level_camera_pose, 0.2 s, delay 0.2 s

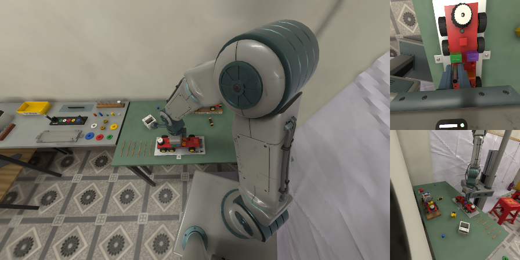R -77 600 311, 0 100 0, -3 0 100, 12. Base. Camera 674, 1 84 54, 100 -1 0
R481650328500600500497500600012 B500500500

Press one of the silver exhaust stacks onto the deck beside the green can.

R481651328500600500497500600027
